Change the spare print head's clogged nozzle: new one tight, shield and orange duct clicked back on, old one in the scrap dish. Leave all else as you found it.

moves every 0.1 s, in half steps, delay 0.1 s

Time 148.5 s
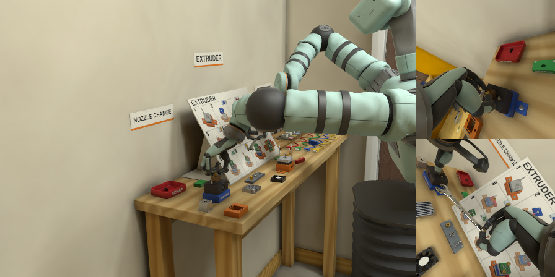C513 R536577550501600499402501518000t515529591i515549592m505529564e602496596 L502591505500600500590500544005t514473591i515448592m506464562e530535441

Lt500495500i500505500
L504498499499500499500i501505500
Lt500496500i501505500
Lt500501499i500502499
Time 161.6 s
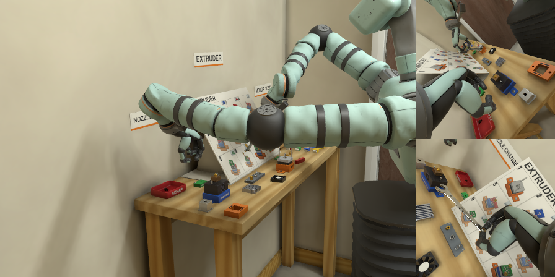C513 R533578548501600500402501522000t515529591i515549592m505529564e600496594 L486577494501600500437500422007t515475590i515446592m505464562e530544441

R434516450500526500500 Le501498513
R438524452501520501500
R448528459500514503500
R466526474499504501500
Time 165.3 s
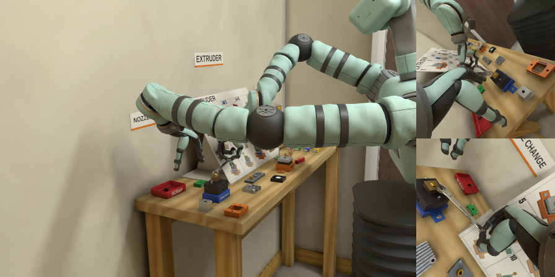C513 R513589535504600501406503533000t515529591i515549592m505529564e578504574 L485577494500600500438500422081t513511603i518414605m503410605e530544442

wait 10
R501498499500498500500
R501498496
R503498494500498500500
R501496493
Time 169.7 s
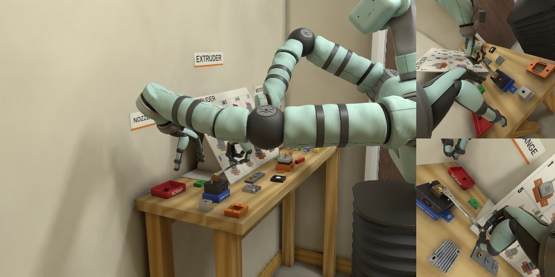C513 R521590527504600499419503559000t515529591i515549592m505529564e576500562 L485577494500600500438500422081t513511603i518412605m503410605e530544442

R520496477500526500500
R518496479500524500500
R516496479500524500500
R516496479500520500500
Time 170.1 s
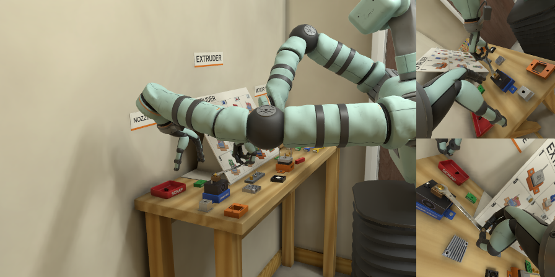C513 R525590523503600499432503573000t515529591i515549592m505529564e575498553 L485577494500600500438500422081t513511603i518412605m503410605e530544442

R513494482499516499500
R509494489
R504496493500502500500
hold
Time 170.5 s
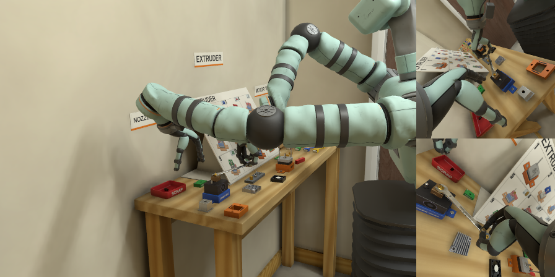C513 R526590521503600499440503580000t515529591i515549592m505529564e575497548 L485577494500600500438500422081t513511603i518412605m503410605e530544442

hold
hold
R504496493500504500500
R507496490500508500500
R507496487500508500500
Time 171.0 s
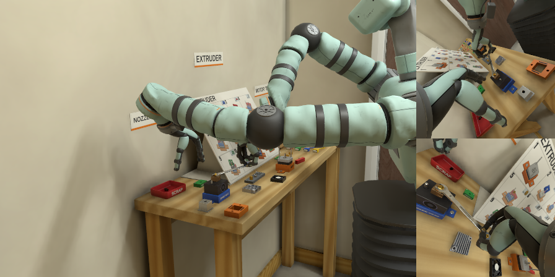C513 R527590520503600499442503582000t515529591i515549592m505529564e575497546 L485577494500600500438500422081t513511603i518412605m503410605e530544442

R506496489499508499500
hold
R504496493
hold
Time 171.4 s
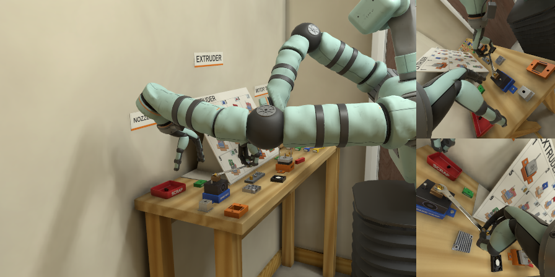C513 R527590520504600498445503584000t515529591i515549592m505529564e575497545 L485577494500600500438500422081t513511603i518412605m503410605e530544442

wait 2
R503494494499498501500
R499494501499490501500
R493496510500482500500
R490498516500478500500
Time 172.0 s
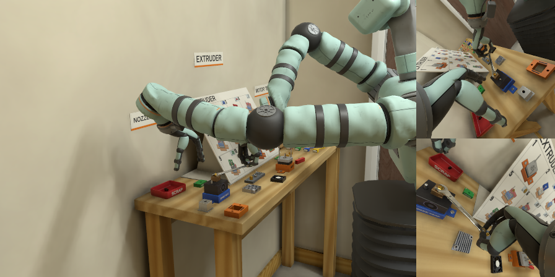C513 R527590520503600498442504582000t515529591i515549592m505529564e575497546 L485577494500600500438500422081t513511603i518412605m503410605e530544441

R489498517500478500500
R493496513500486500500
R500496508
R506496506
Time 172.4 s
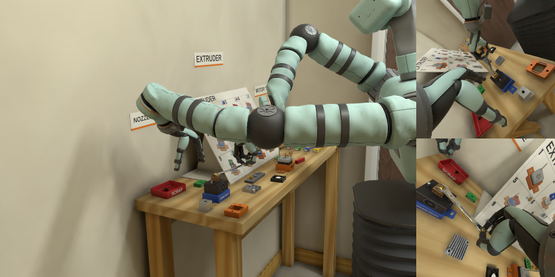C513 R525590523504600498431504573000t515529591i515549593m505529564e575497552 L485577494500600500438500422081t513511603i518412605m503410605e530544442

R508494506
R510492507
R510492510
R508486509
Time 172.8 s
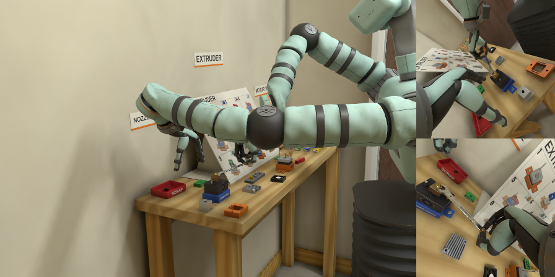C513 R526589524504600499431504573000t515529591i515549593m505529564e576496554 L485577493500600500438500422081t513511603i518412605m503410605e530544442

R504480507
R501476516500492500500
R500472528499482501500
R505472537499476501500
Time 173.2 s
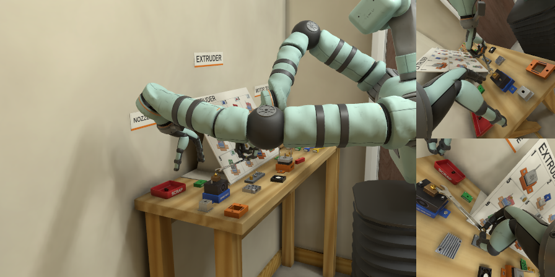C513 R526586527504600499429504571000t515529591i515549593m505529564e578494557 L485577493500600500438500422081t513511603i518412605m503410605e530544442

R511474542499472501500
R517478543500470503500
R524482541500470500500
R525486540500470500500
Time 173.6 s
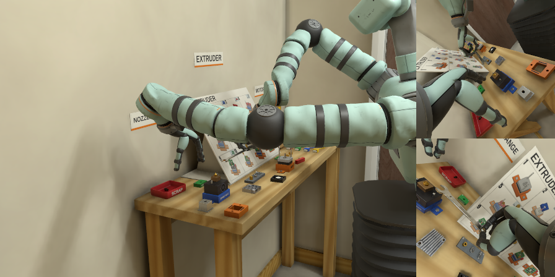C513 R528581536503600499416503554000t515529591i515549593m505529564e585493572 L485577494500600500438500422081t513511603i518412605m503410605e530544442

R525488540500470500500
R527488538500470500500
R527488535500472500500
R521490530500476500500
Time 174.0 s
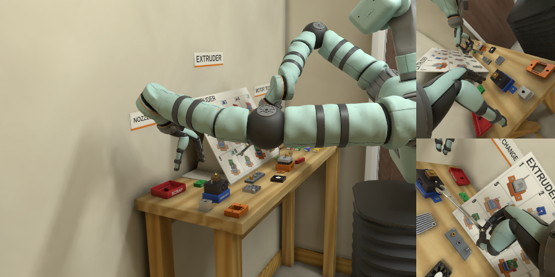C513 R533578545503600499406503533000t515529591i515549593m505529564e594494588 L485577494500600500438500422081t513511603i518412605m503410605e530544442

R515490521500482500500
R508494511500490500500
R504496501
hold
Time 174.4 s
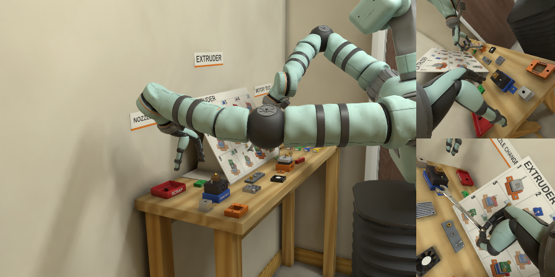C513 R536577550503600499402503519000t515529591i515549593m505529564e601497596 L485577494500600500438500422081t513511603i518412605m503410605e530544442

hold
hold
hold
hold
Re494528517
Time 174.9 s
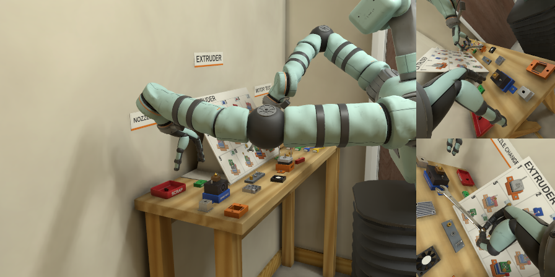C513 R536577550503600499402503520000t515529591i515549593m505529564e601497596 L485577494500600500438500422081t513511603i518412605m503410605e530544442

R501498499e493562538
Re493574541
Re493574535
R503498500500500500500e491578531
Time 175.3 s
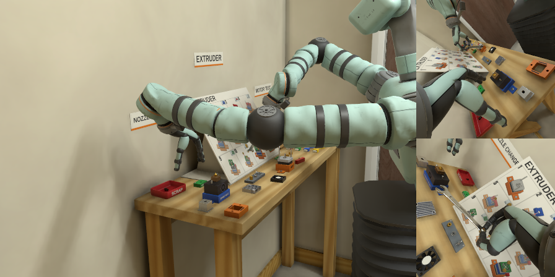C513 R536577550503600499402503519000t515529591i515549593m505529564e600511604 L485577494500600500438500422081t513511603i518412605m503410605e530544442

Re491580525 Le501496510
Re491578520
R501496499e490584516
Re489586508
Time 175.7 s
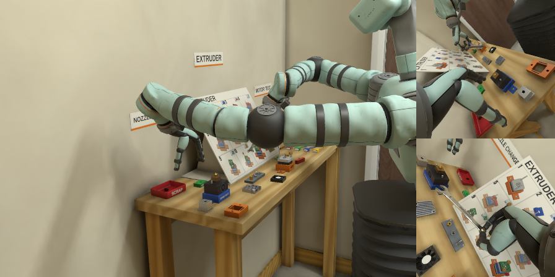C513 R536577550503600500402503519000t515529591i515549593m505529564e599523608 L485576494500600500438500422081t513511603i518412605m503410605e530543442

Re487592504
Re486592494
Re485596487
Re486580483
